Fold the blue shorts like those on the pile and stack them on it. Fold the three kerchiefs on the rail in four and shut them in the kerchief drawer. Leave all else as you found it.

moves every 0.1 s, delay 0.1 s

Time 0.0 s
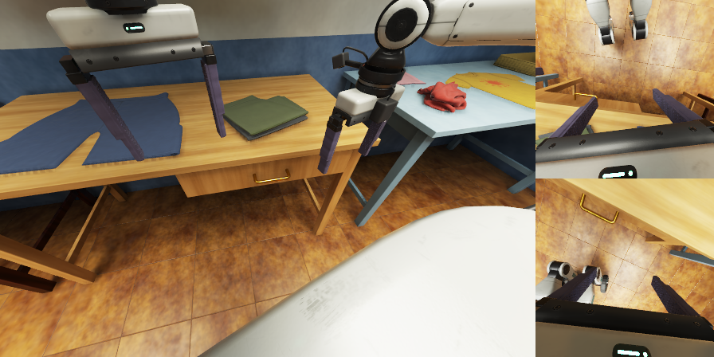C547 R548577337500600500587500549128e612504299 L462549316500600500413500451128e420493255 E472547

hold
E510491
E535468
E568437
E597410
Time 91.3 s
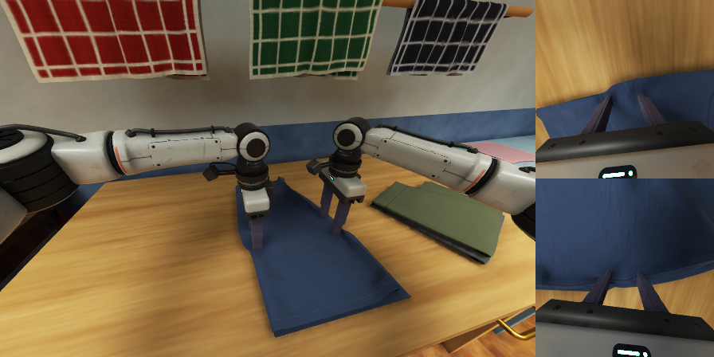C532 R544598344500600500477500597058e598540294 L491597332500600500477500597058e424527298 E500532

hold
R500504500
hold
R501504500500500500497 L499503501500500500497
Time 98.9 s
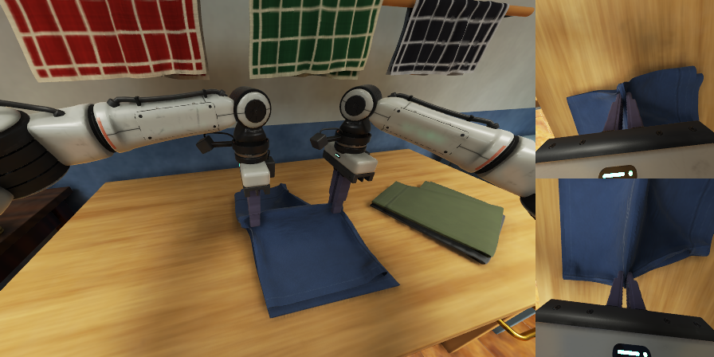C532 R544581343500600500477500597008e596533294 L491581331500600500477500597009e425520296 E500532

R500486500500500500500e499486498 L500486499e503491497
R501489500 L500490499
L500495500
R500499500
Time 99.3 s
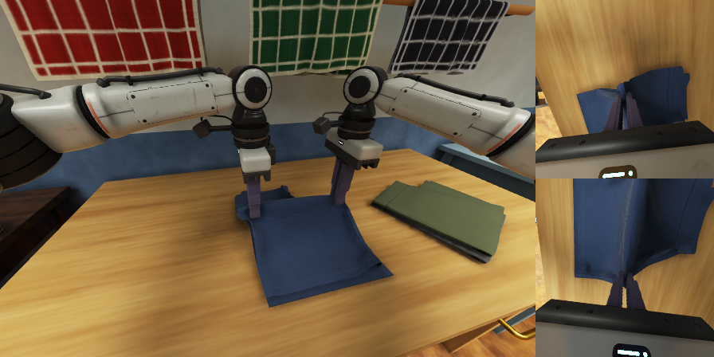C532 R544574343500600499477501597008e596526293 L491574331500600500477500597009e426516295 E500532

hold
R500500500
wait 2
R500497500e501497500 L499497499e500497500
R500492500e501492500 L499492499e500491500
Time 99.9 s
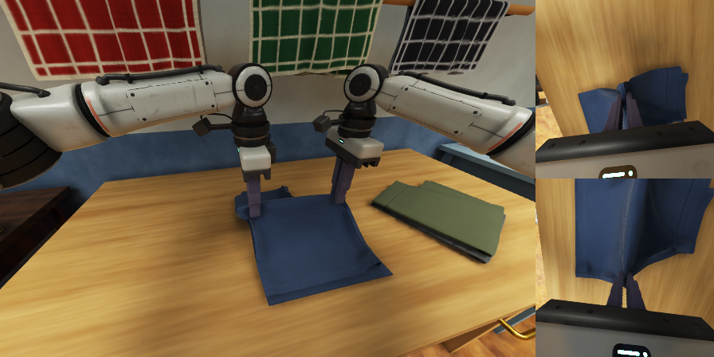C532 R544574343500600499477501597008e595526293 L491574331500600500477500597009e427516295 E500532

R500486500e501486500 L500486500e501486500
R501482500e500482500 L500481500e501482500
R500477500e500479500 L500477500e501479500
R500473500e499476500 L500473500e502476499
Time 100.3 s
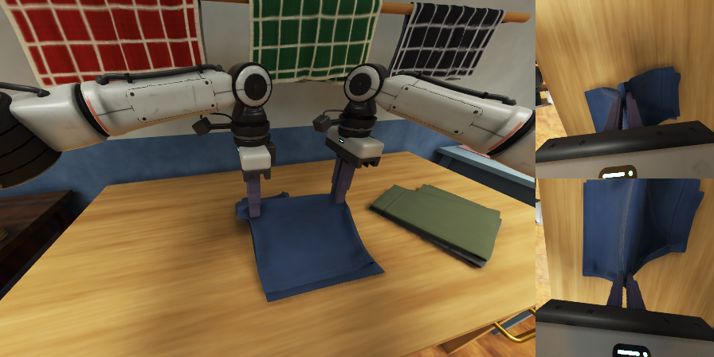C532 R544574343500600499477501597008e595526293 L491573331499600500477500597009e426516295 E500532

R500477500e500478500 L500477500e501478500
R501479500e500480500 L500479500e501479500
R500481500e501481500 L500481500e500480500
R500480500e501480500 L500480500e500480500
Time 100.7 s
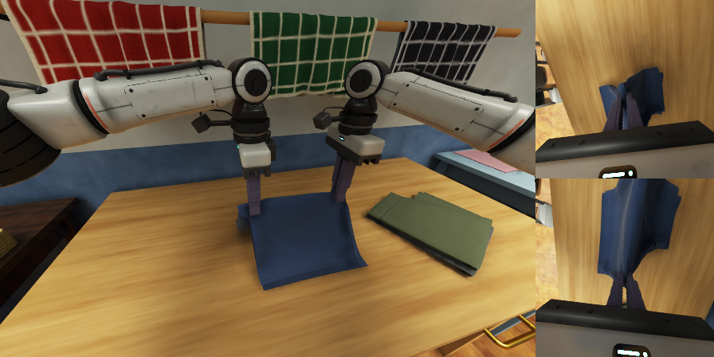C532 R544572343500600499477501597008e595526293 L491572331499600500477500597009e427515295 E500532

R500479500e501479500 L499479500e500480500
R501478500e500479500 L499479500e501479500
R500480500e500480500 L500480500e501480500
R500480500e500480500 L500480500e501480500
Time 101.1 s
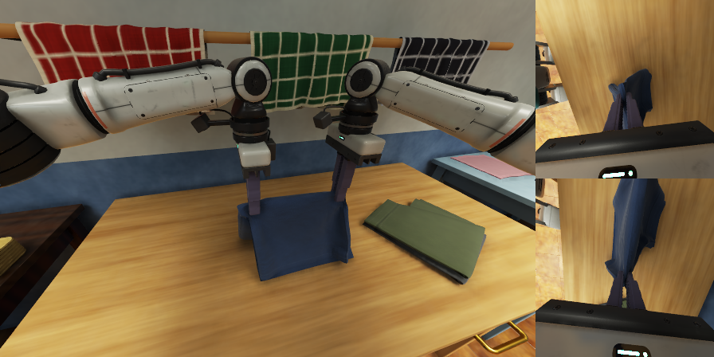C532 R544572343500600499477501597008e595525293 L491572331500600500477500597009e427515295 E500532

R500481500e501481500 L500481499e501481500
R500481500e501481500 L500481499e500481500
R500481500e501480500 L499481500e500480500
R500480500e501480500 L499480500e501480500
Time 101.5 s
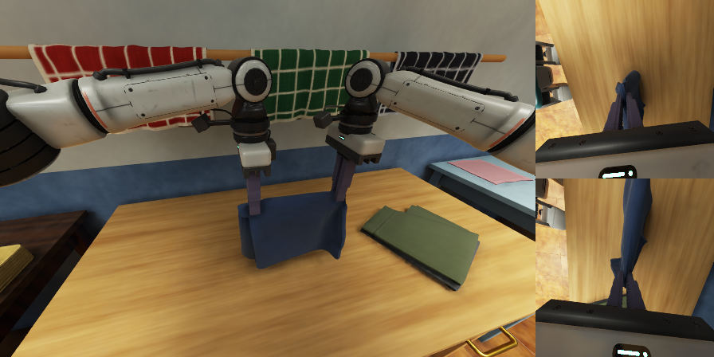C532 R544572343500600499477501597008e595525293 L491572331499600500477500597009e427515295 E500532

R501480500e501480500 L500479500e501480500
R501479500e501480500 L500479500e501480500
R500480500e501480500 L500481500e501480500
R500483500e501481500 L500483500e500481500
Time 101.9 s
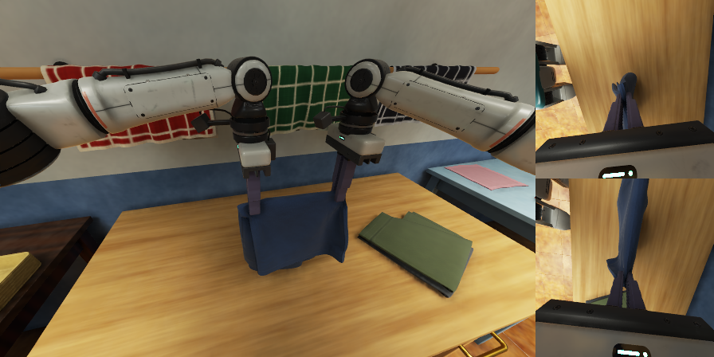C532 R544572343500600499477501597008e595525293 L491572331500600500477500597009e427515295 E500532

R500486500e502483500 L500486500e500482501
R500491500e502489500 L499491499e500489501
Le499496500
hold
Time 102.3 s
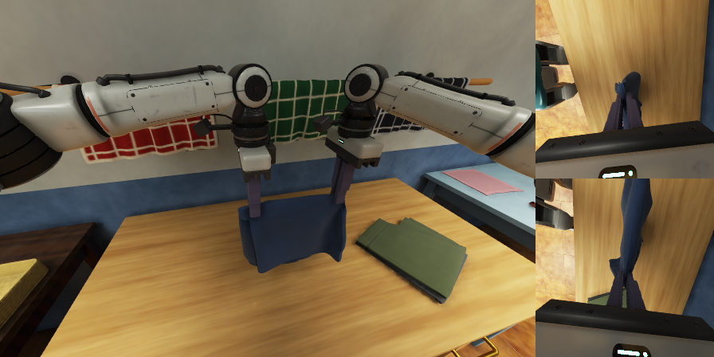C532 R544574343500600499477501597008e595526293 L491574331499600500477500597009e426516295 E500532

hold
hold
L500499500
hold
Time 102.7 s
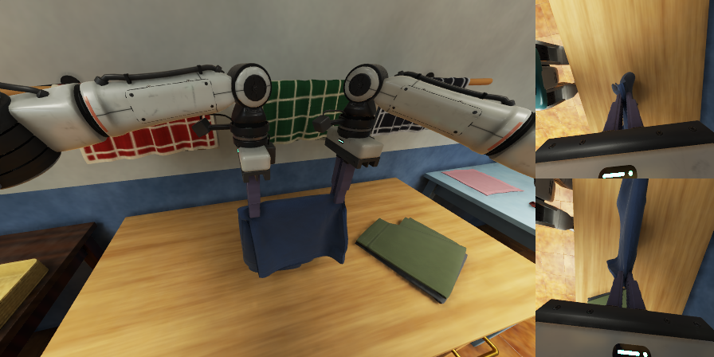C532 R544574343500600499477501597008e595526293 L491574331500600500477500597009e426516295 E500532

hold
hold
hold
hold
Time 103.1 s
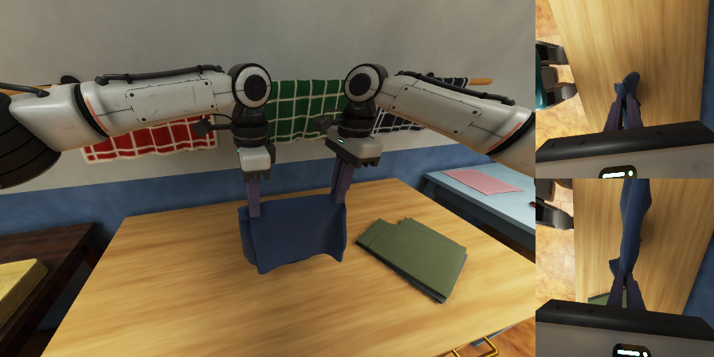C532 R544574343500600499477501597008e595526293 L491574331500600500477500597009e426516295 E500532

hold
hold
hold
hold
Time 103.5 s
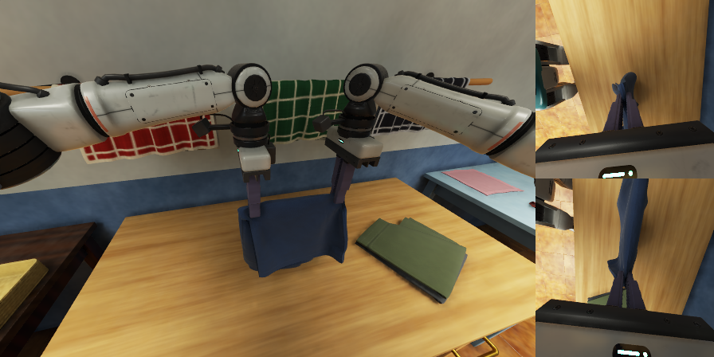C532 R544574343500600499477501597008e595526293 L491574331500600500477500597009e426516295 E500532

hold
hold
hold
hold
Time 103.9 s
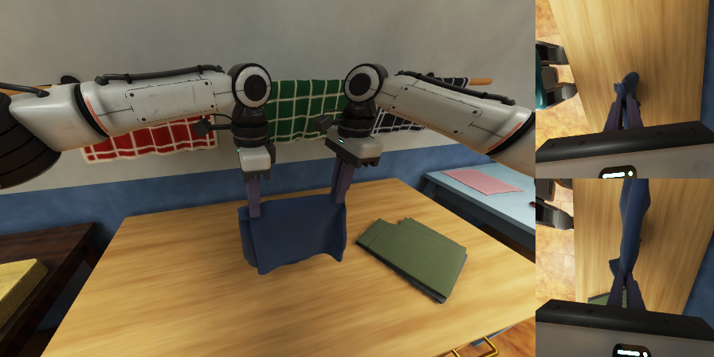C532 R544574343500600499477501597008e595526293 L491574331500600500477500597009e426516295 E500532

hold
hold
hold
hold
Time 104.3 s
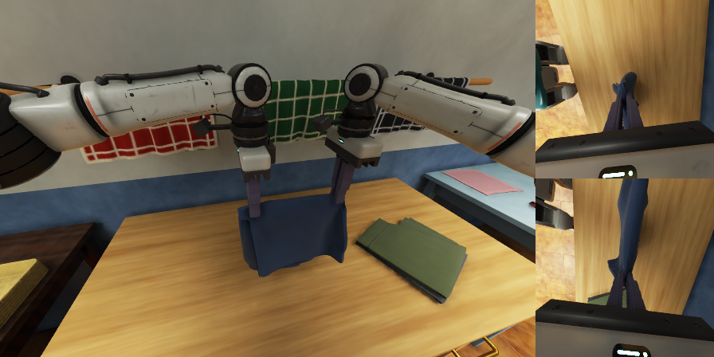C532 R544574343500600499477501597008e595526293 L491574331500600500477500597009e426516295 E500532

hold
hold
hold
hold
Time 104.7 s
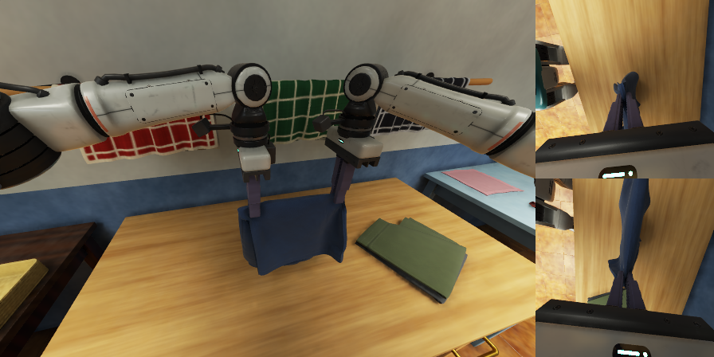C532 R544574343500600499477501597008e595526293 L491574331500600500477500597009e426516295 E500532

hold
hold
hold
hold
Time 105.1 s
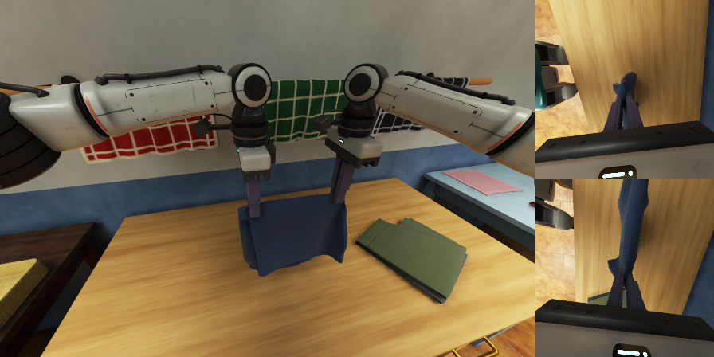C532 R544574343500600499477501597008e595526293 L491574331500600500477500597009e426516295 E500532

hold
hold
hold
hold
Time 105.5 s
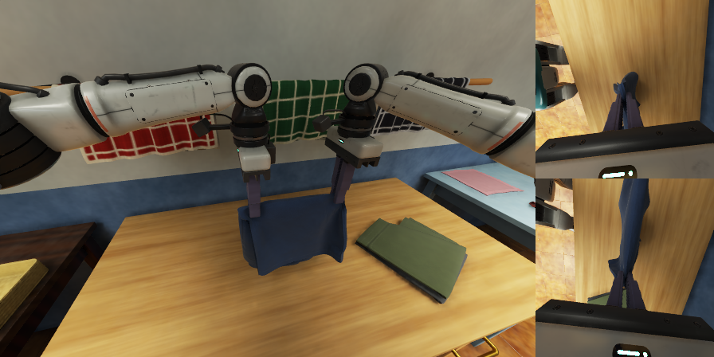C532 R544574343500600499477501597008e595526293 L491574331500600500477500597009e426516295 E500532

hold
hold
hold
hold
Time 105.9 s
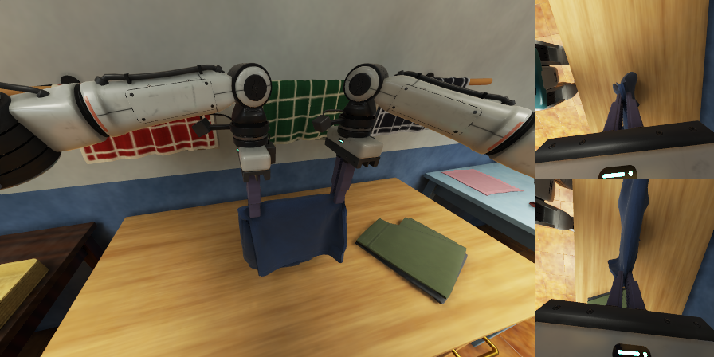C532 R544574343500600499477501597008e595526293 L491574331500600500477500597009e426516295 E500532

hold
hold
hold
hold
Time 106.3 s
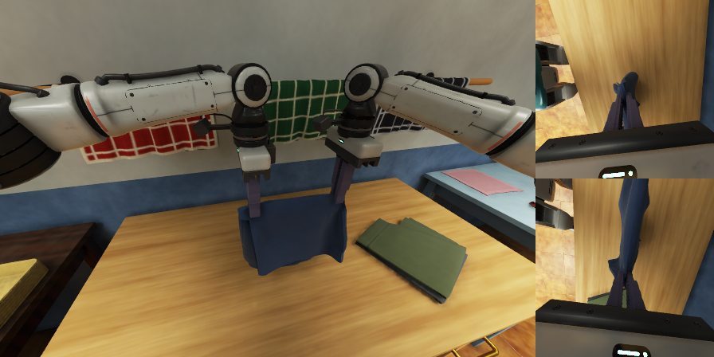C532 R544574343500600499477501597008e595526293 L491574331500600500477500597009e426516295 E500532

hold
B500500499
B499500495
B497500489
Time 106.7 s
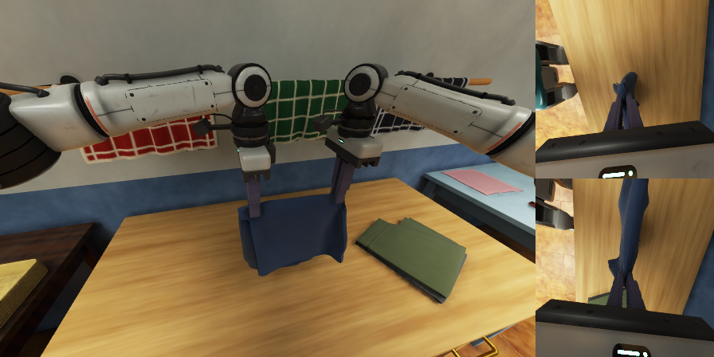C532 R544574343500600499477501597008e595526293 L491574331500600500477500597009e426516295 E500532

R501500499 B495500481
B493500474
R502499499 L501499500 B492500467
B490500460
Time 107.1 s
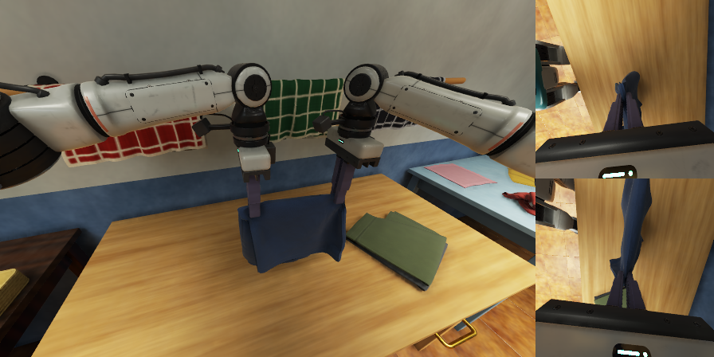C532 R544574343500600499477501597008e595526294 L491574331500600500477500597009e425516294 E500532

B488501454
B487501448
L500499499 B486501442
R501500500 B484501437
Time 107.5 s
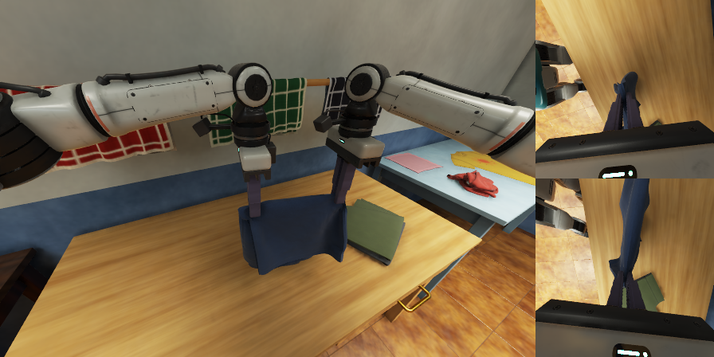C532 R544574343500600499477501597008e594526296 L492574331500600500477500597009e425516294 E500532

B483501433
L500499499500500500500 B482501429
L500499499 B481501425
B480501422
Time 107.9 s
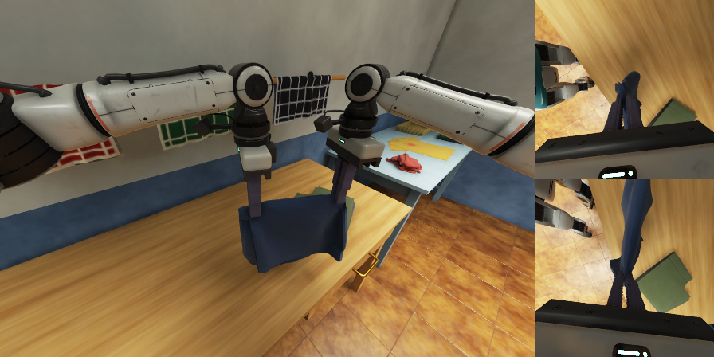C532 R544574343500600499477501597008e594526296 L492574331499600499477501597009e424516294 E500532

R501499499 B480502420
B480502419
B479502418
L500500500 B479501417
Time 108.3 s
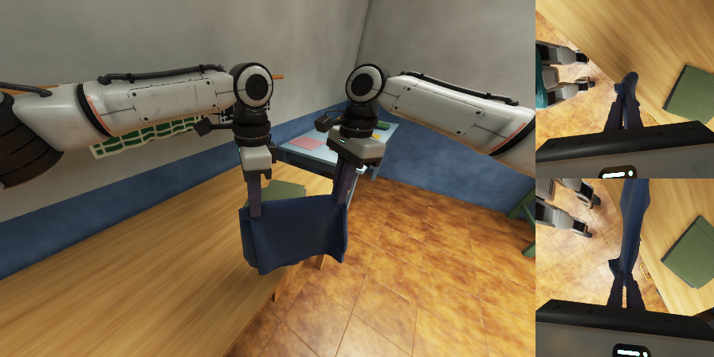C532 R544574343500600499477501597008e594526297 L492574331499600499477501597007e424516294 E500532

B479501417
B480502418
B480502420
B480501422
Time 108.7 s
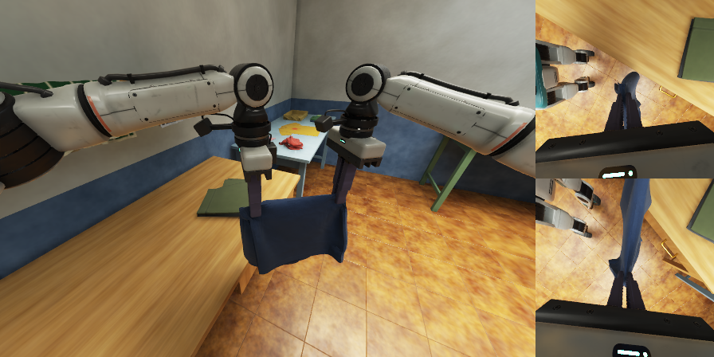C532 R544574343500600499477501597008e593526296 L492574331499600499477500597007e424516294 E500532

B481501425
B482501428
B483501432
R499500500 B484501437
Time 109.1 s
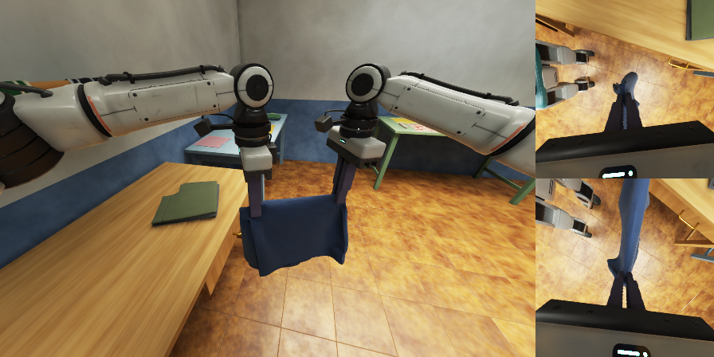C532 R544574343500600499477500597008e594526296 L492574331499600499477500597007e425516294 E500532

L499499500 B486501442
B487501447
B488501453
R499499500 B489500459
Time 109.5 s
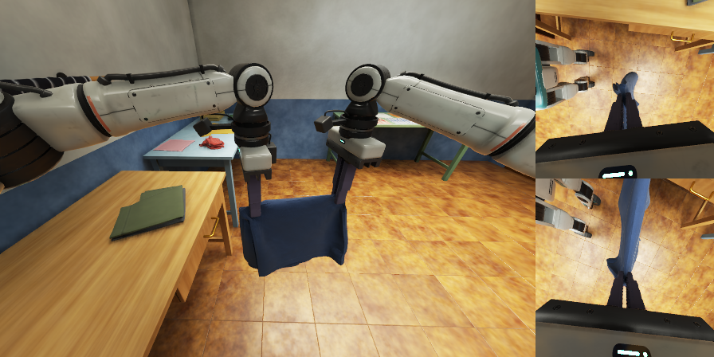C532 R544574343500600499477501597007e595526295 L492574331499600499477500597007e425516294 E500532

R499499500 B491500466
L499500500 B493500473
B495500480
B497500487
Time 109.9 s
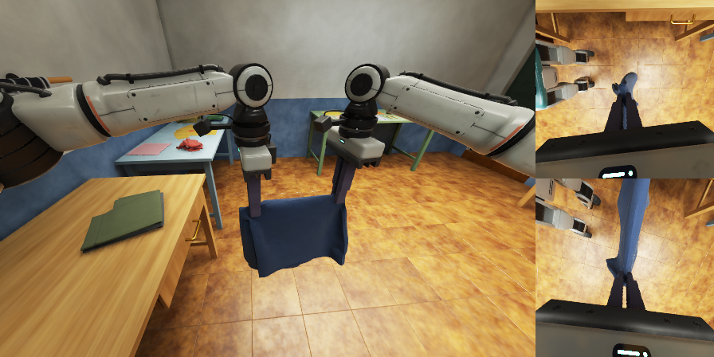C532 R544574343500600499477500597007e595526294 L492574331499600500477500597007e426516295 E500532

R499500501 L499499500 B499500494
B502500499
R499500500 B506500500
B511500500
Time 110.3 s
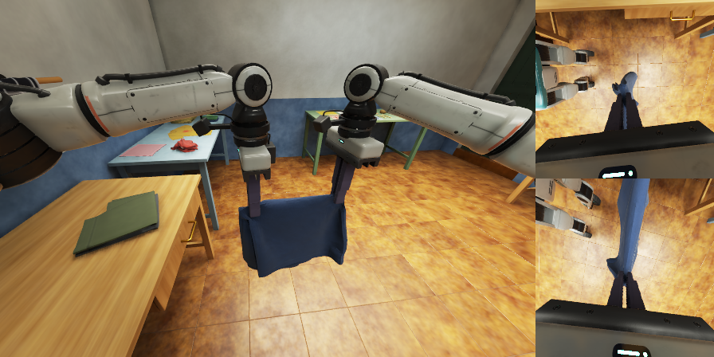C532 R544574343500600499477500597007e596526293 L491574331500600500477500597007e427516295 E500532

B517500500
B522500500
B527500500
B531500500
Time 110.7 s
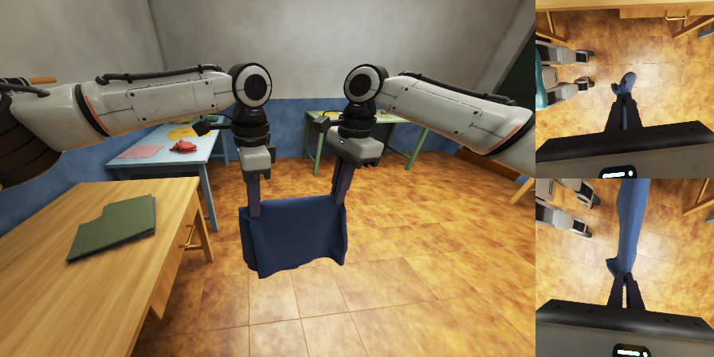C532 R544574343500600499477501597007e596526291 L491574331500600500477500597007e427516294 E500532

B535500500
B540500500
B545500500
B549500500
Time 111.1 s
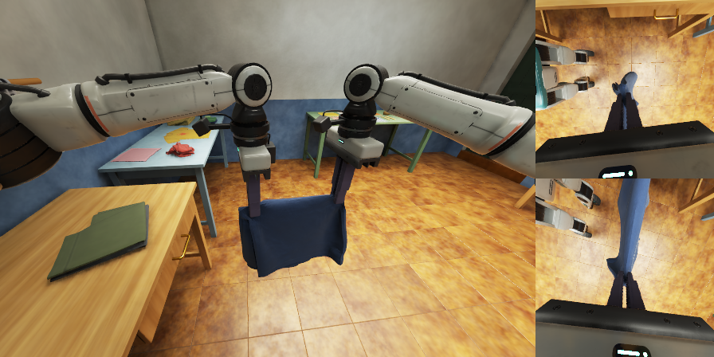C532 R544574343500600500477500597007e596526291 L491574331500600500477500597007e426516293 E500532

B552500500
B555500500
B558500500
B562500500
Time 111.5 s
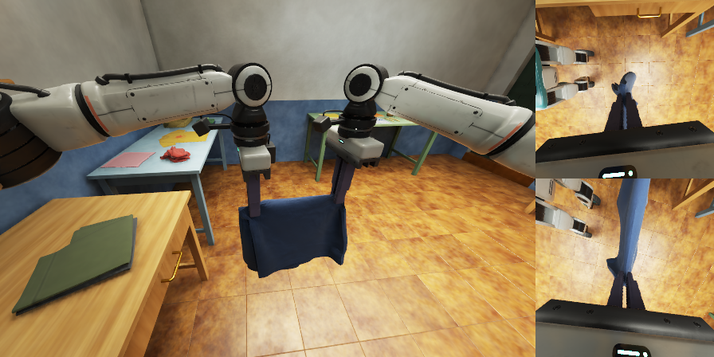C532 R544574343500600499477501597007e596526290 L491574331500600500477500597007e427516292 E500532

B565500499
B567500499
B569500500
B570500500
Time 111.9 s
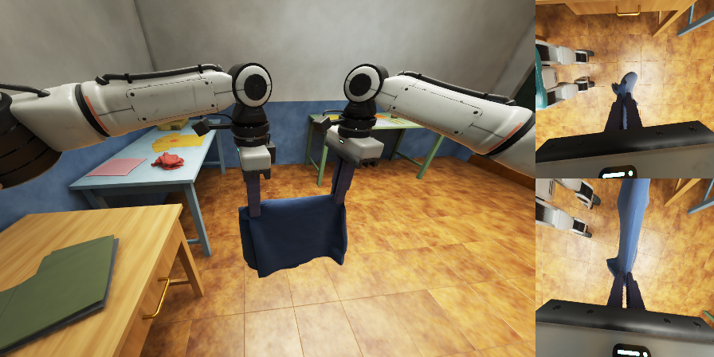C532 R544574343500600499477501597007e596526289 L491574331500600500477500597007e427516291 E500532

B572500500
B573500500
B574500500
B574500500
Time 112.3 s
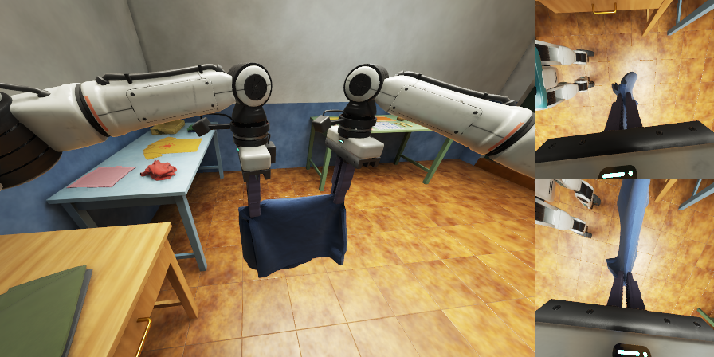C532 R544574343500600499477501597007e596526289 L491574331500600499477500597007e427516291 E500532

B573500500
B573500500
B572500500
B571500500
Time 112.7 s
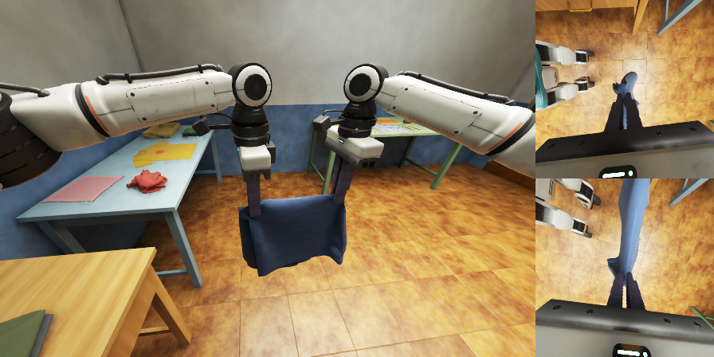C532 R544574343500600499477501597007e596526289 L491574331500600500477500597007e427516291 E500532

B570500500
B568500500
B566500500
B563500500
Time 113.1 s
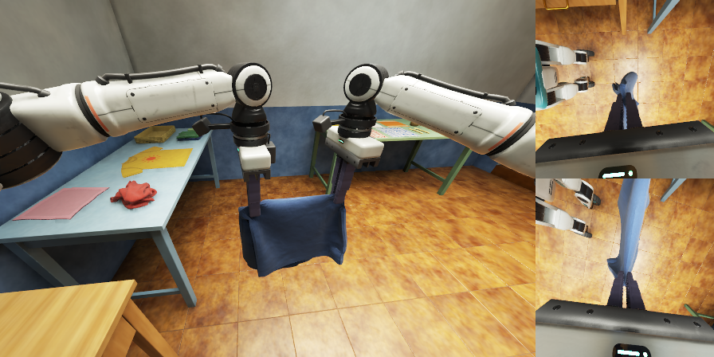C532 R544574343500600499477501597007e596526289 L491574331500600499477500597007e427516291 E500532

B561500500
B558500500
B554500500
B550500500
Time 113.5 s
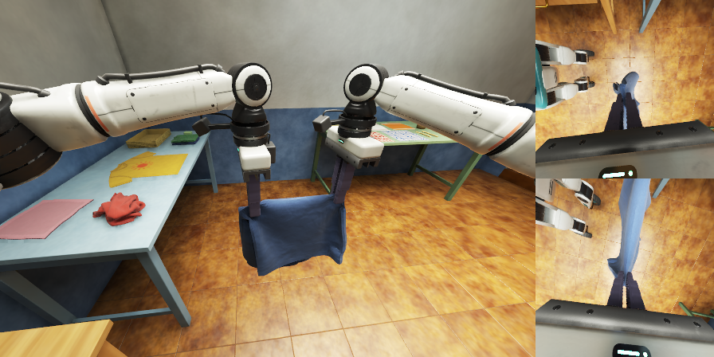C532 R544574343500600499477501597007e596526290 L491574331500600499477501597007e427516292 E500532

B546500499
B542500499
B538500500
B534500500
